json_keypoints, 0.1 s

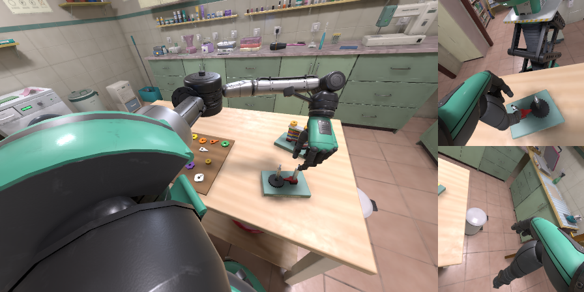R 417 -108 1144, 0 0 -100, 100 0 0, 96, tips 15 -12 123, 21 106 124, 4 106 125, -13 107 122, -28 104 102. L 444 200 932, -21 15 -97, 59 81 0, 19, tips 15 -23 124, 15 -71 125, 7 -44 74, -10 -40 66, -21 -39 60. Base. Head 56 38. Camera 107 70 1293, 35 65 -67, 82 -56 -11
{"right": {"points": [417.2, -108.4, 1263.8, 359.1, -108.1, 1143.8, 475.1, -108.2, 1143.8], "thumb": [15.0, -12.0, 123.1], "index": [21.1, 105.7, 124.2], "middle": [4.0, 106.3, 125.3], "ring": [-12.5, 106.7, 121.6], "little": [-28.1, 104.4, 102.2]}, "left": {"points": [468.5, 181.9, 1048.3, 455.4, 215.8, 932.3, 432.3, 184.4, 932.3], "thumb": [14.8, -23.3, 124.1], "index": [15.0, -70.7, 125.3], "middle": [6.7, -43.9, 74.3], "ring": [-9.6, -39.9, 66.0], "little": [-20.9, -39.4, 59.6]}, "base": [0.0, 0.0, 0.000], "head": [0.973, 0.666]}

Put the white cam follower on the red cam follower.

{"right": {"points": [416.9, -107.3, 1263.7, 358.9, -107.1, 1143.7, 474.9, -107.2, 1143.7], "thumb": [14.9, -12.0, 123.1]}, "left": {"points": [457.4, 221.7, 1060.9, 437.1, 252.1, 944.9, 421.5, 215.4, 944.9], "thumb": [14.9, -22.6, 124.1], "index": [14.7, -70.6, 124.9], "middle": [6.7, -44.0, 74.5], "ring": [-9.7, -40.1, 65.6], "little": [-20.7, -39.5, 59.7]}, "base": [0.2, 0.0, 0.000]}
